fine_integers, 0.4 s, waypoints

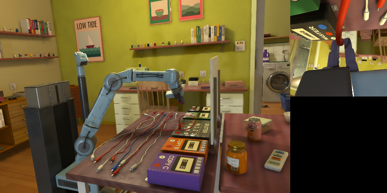R 584 296 104, 22 47 -86, -98 11 -19, 11. Base. Camera 853 -972 392, -37 91 -19, 93 36 -7
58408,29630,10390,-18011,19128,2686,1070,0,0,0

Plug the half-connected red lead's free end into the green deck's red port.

60200,25155,14563,-22617,18218,-1031,0,1,3,0
